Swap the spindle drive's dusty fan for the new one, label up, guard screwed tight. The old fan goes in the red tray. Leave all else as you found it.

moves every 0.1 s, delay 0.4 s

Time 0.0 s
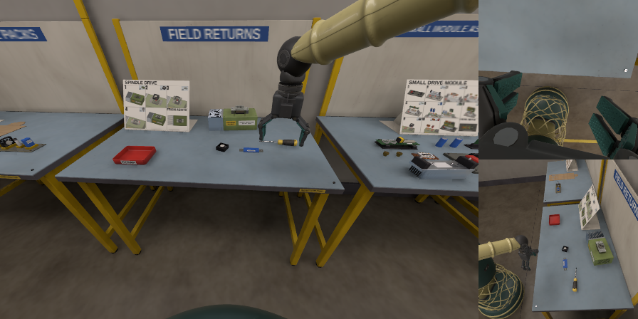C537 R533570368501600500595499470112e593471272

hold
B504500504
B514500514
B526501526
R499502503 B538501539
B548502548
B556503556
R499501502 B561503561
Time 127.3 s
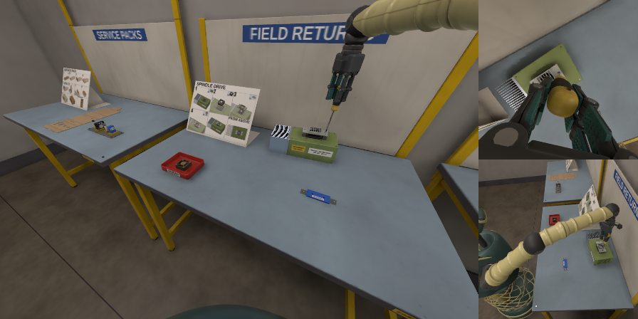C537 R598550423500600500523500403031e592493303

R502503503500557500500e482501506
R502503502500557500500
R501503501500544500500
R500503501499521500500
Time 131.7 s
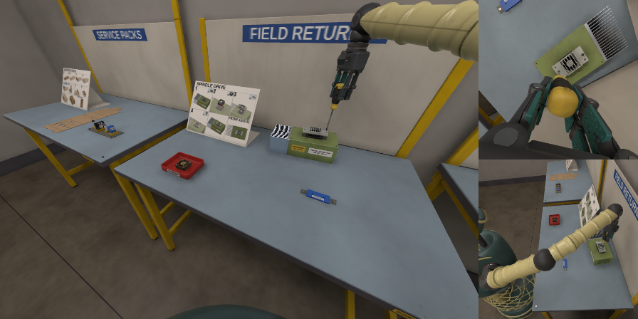C537 R602548425500600500472500596031e612509306

R500504497499539500500
R500504496499549500500
R499504496499551500500e496490495
R499504496499552499500e495491496
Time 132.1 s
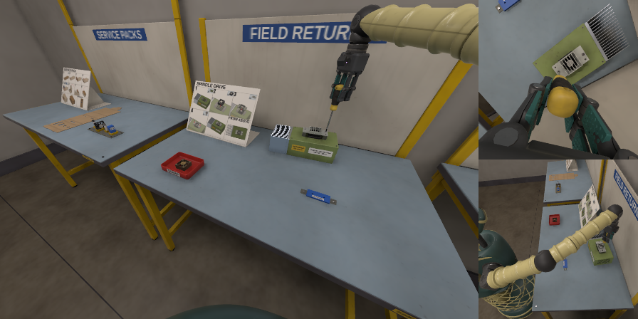C537 R602549425500600500474500596031e613510306

R498504497499553499500e492489497
R497504498498553500500
R496504498499554500500
R496504498499554500500
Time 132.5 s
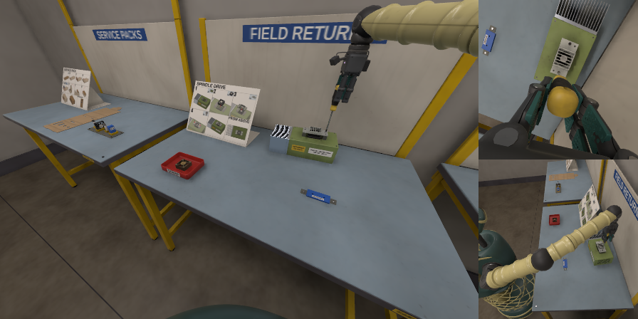C537 R602550423499600501538499592031e612506304

R496503499498554500500e486491499
R496503500498554500500e485492501
R496503501498554500500e482492502
R495503501499555500500e480491503
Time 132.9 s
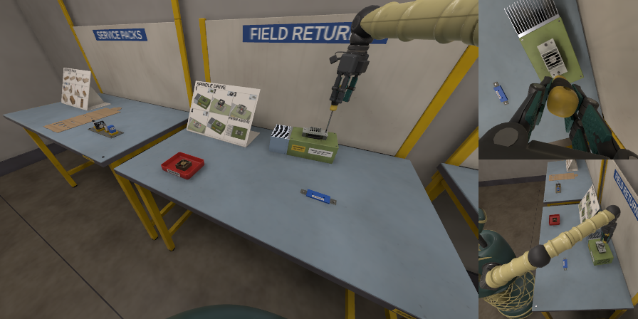C537 R601550422499600501593500537031e608500301

R495503502499557500500e479492503
R496504503499557500500e478494505
R497504504498556500500e479496506
R498504505499556500500e479497507
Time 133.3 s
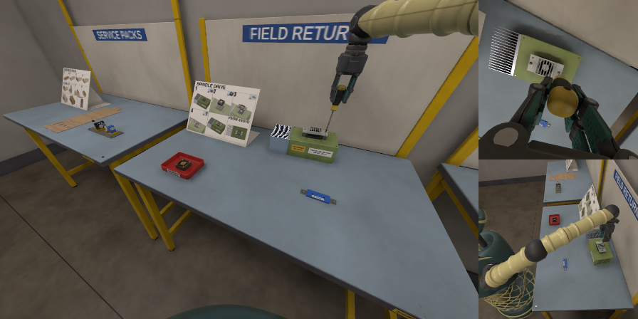C537 R599550422500600501591501458031e602496301

R498504504499557500500e478498507
R499504504499557500500e479499507
R501504504499556500500e480500507
R502504504499556500500e480501508
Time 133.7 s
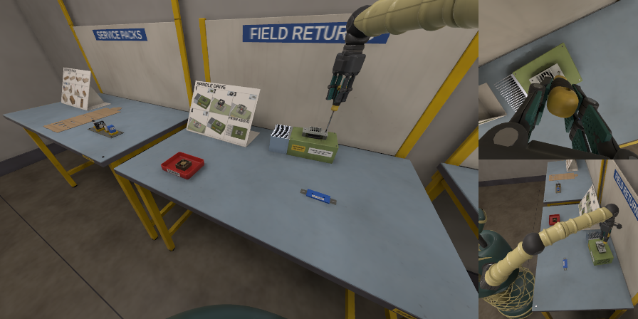C537 R598550423500600501529501404031e593493303

R502504503499556500500e481502508
R502504503499557500500e482502508
R502503502499551501500
R502499501499529501500
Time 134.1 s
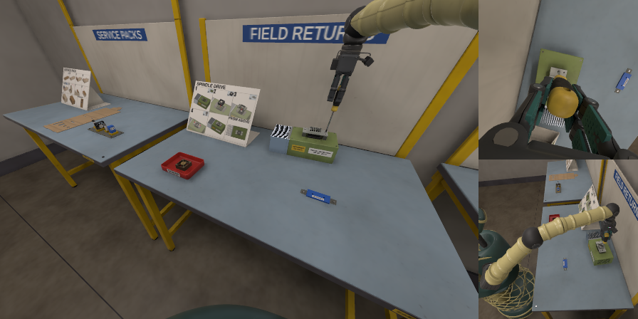C537 R597550425500600501447501415031e584492305

R499496500499502500500
R497494498500474500500
R496494497500455500500
R498497496500447500500
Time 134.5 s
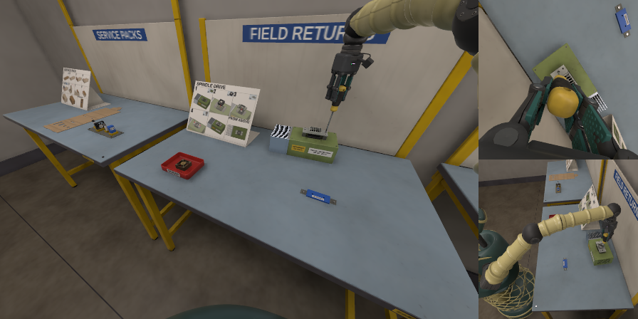C537 R599550426500600501402500480031e576492307

R498500496500445501500e520499494
R498500496500445501500e522500493
R499499495500445500500e521501493
R499499495500444500500e520502493
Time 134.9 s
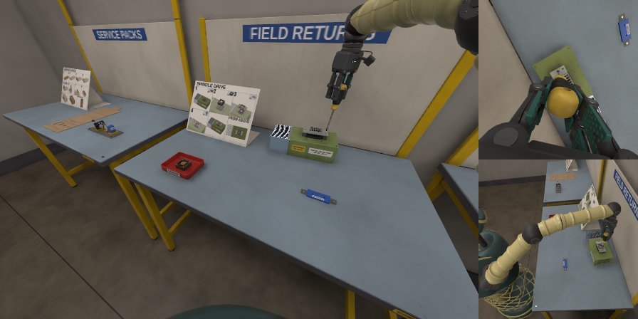C537 R598548425500600500412500452031e578492307

R500499495500444500500e521502494
R503499496500445500500e521504495
R503499496500445501500e521506495
R503500497500444501500e521508496
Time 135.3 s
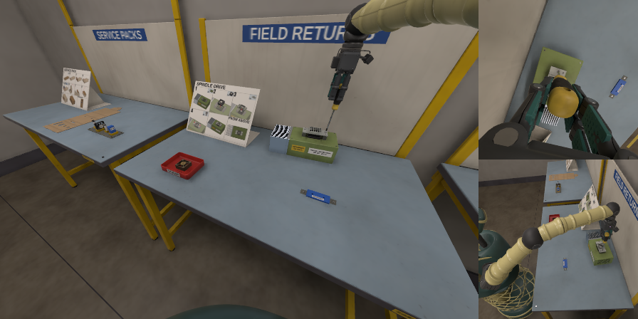C537 R597548424500600500477500403031e586492304

R504500497500444500500
R504500498500445500500
R504500500501446500500
R505500501501447500500e518512501
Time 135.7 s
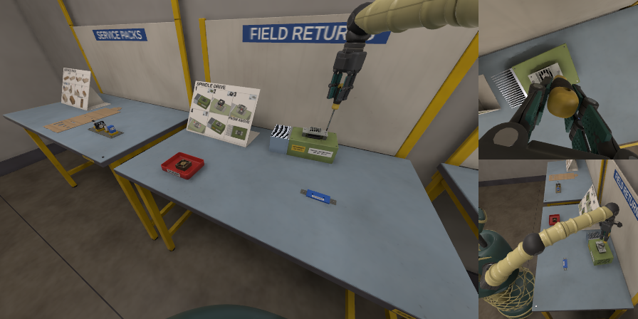C537 R598548422500600500557500418031e595493302

R505500501500447500500e517513502
R504500502500447500500e513513504
R503499503500447500500e511513503
R502500503501447500500
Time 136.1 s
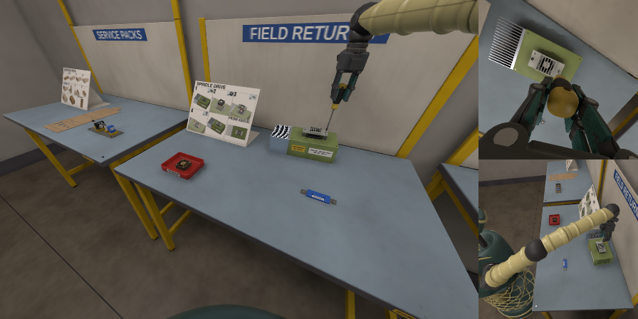C537 R600548421500600500599500488031e603497301

R502500504501448500500
R501500504500449500500
R500500504500449500500e505513507
R499500505500449500500e505514507
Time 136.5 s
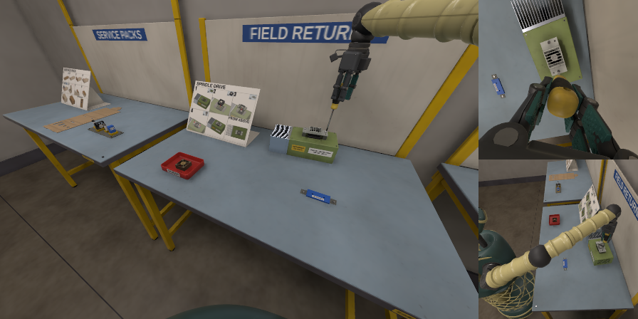C537 R601548422500600500577500563031e609503303

R500500503500459500500e504510505
R499499502500479500500
hold
hold
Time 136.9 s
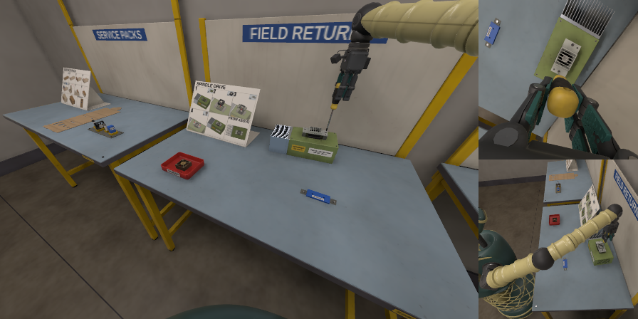C537 R602548424500600500510500599031e612507305

R500500500501500500500
hold
R499499499500500500500
hold
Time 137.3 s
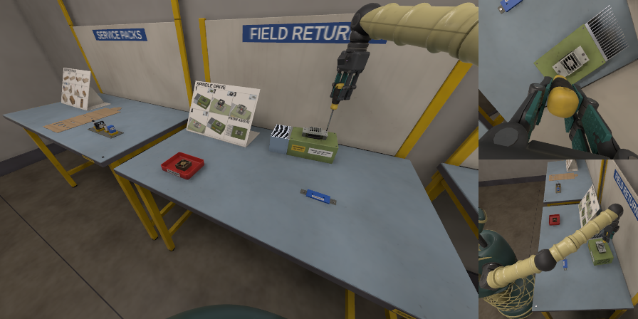C537 R602548425500600500472500596031e613510307

R500500500
R500504500
R499509500500502500500
R499508498500519500500
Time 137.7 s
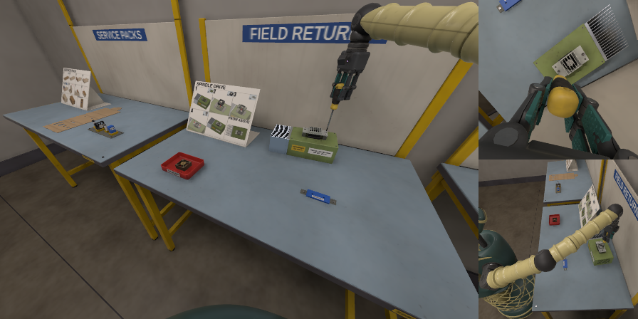C537 R602548425500600500472500596031e613510306

R500504496500539500500
R500504496499549500500e496491495
R500504497498551500500e494492497
R498503497498552499500e492491496
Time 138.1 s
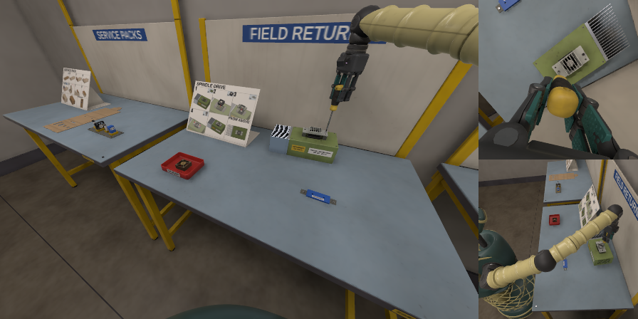C537 R602550425500600500473500596031e613510306

R497503496499553499500
R497503496499553499500
R496503497498554500500
R496503498498554500500e486490499
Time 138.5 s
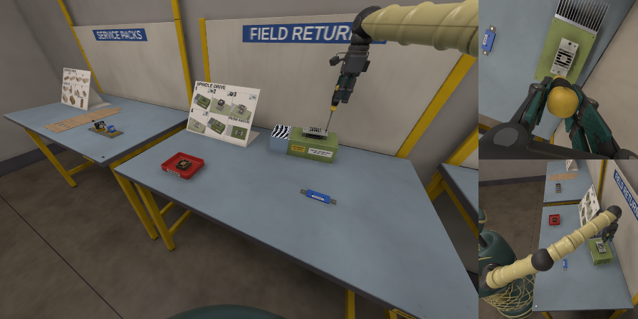C537 R602550423499600501538500592031e612506304

R495503499498554500500e486491500
R495503500498554500500e484491501
R495503501498554500500e481491502
R494503501498555500500e479492503
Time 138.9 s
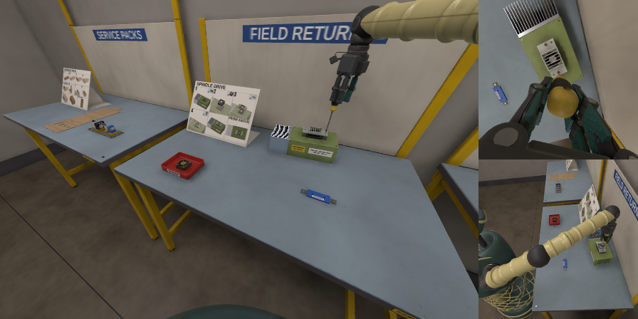C537 R601550422500600501593500537031e608500301

R495503502499556500500e479493503
R495503503499556500500e478495505
R496503504499556500500e478496506
R497503504499556500500e478496507
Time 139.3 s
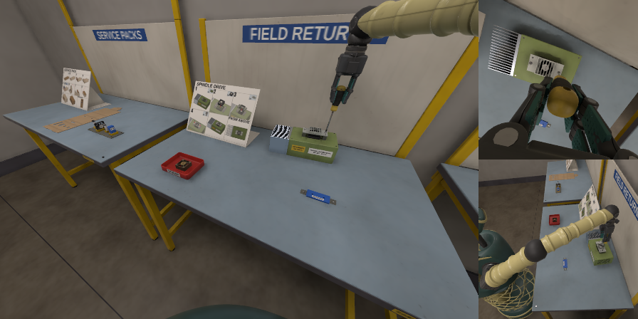C537 R599550421500600501591501458031e602496301

R498503504499557501500e479497507
R499503504499557501500e478499508
R500504504499556500500e478500509
R500504504498556500500e479502509
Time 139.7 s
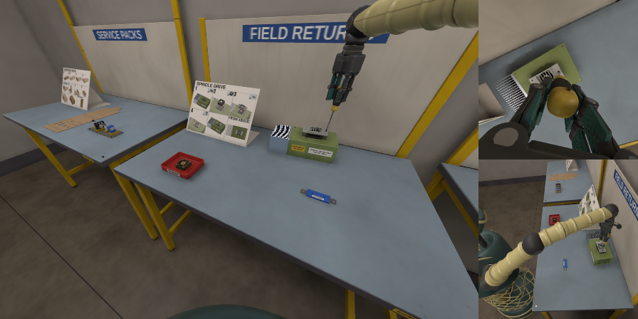C537 R597550423500600501529501404031e592492302

R502504504498556500500e481503509
R502504503498556501500e482504509
R502503502499551500500e483504507
R500499500499529500500
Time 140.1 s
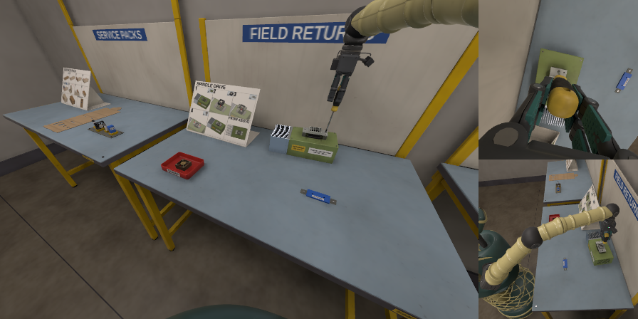C537 R597550424500600501447501415031e583491304

R498495500499502500500
R497494498499474501500
R496495497499455501500
R498498497500447500500
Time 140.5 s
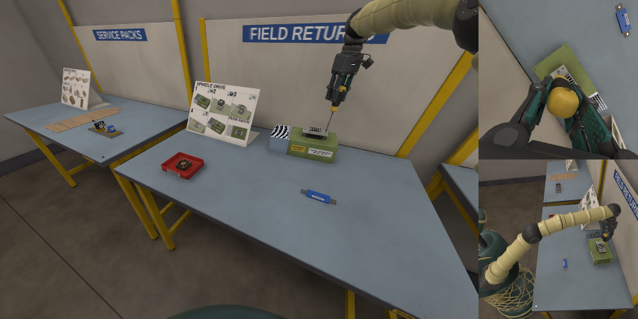C537 R599550426500600501402500480031e576492307

R497499496500445500500e520498493
R498499495500445501500
R499499495500445501500
R500500495501444500500
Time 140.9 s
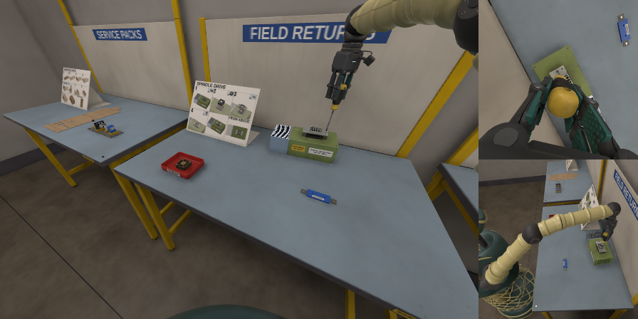C537 R598548425500600500412500452031e578492307

R500500495501444500500e522502493
R502499495500445500500e523505495
R504500496500445500500e522506496
R503500497500444500500e521507497
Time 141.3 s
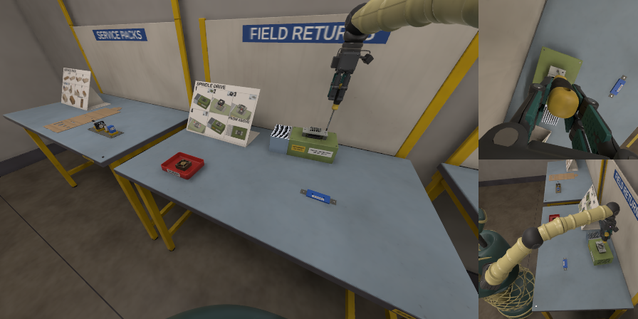C537 R597548423500600500477499403031e586492304

R504499497500444500500
R505499499500445500500
R505500500500446500500
R504500501500447500500e518512501
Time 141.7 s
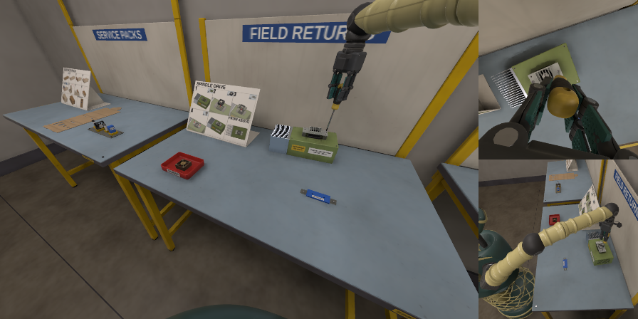C537 R598548421500600500557500418031e595493301

R504499501500447500500e518513502
R504500502500447500500e514513503
R504500503500447500500
R502500504500447500500
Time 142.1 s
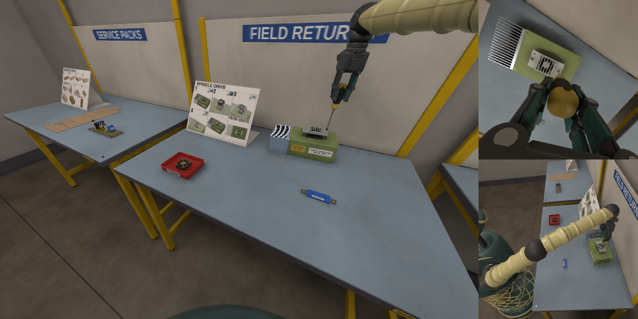C537 R600548421500600500599500488031e603497301

R502500504501448500500
R501500504501449500500e508513505
R500500504500449501500e507514507
R499500505500449500500e504512507
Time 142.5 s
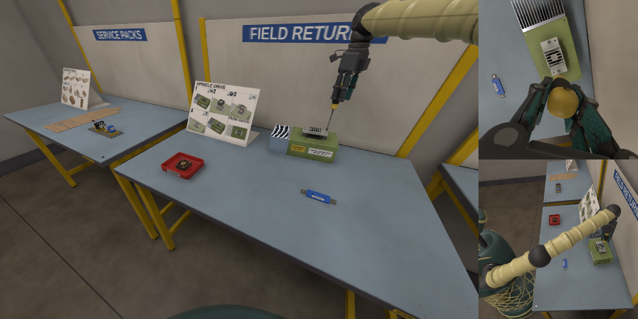C537 R601548422500600500577500563031e609502302

R499500504500459500500e503509505
R499499501500479500500e501505502
hold
hold
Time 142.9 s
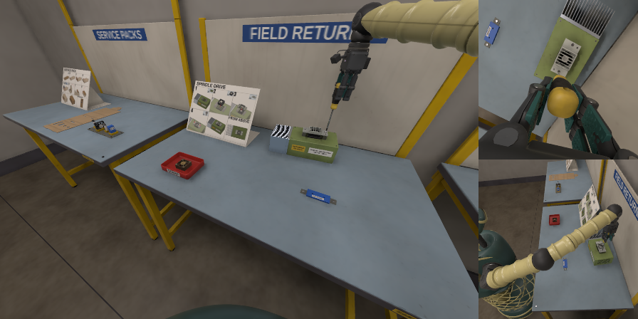C537 R602548424500600500510500599031e612508305

R499500500500500500500
R499502501
R500507501
R500509500500510500500
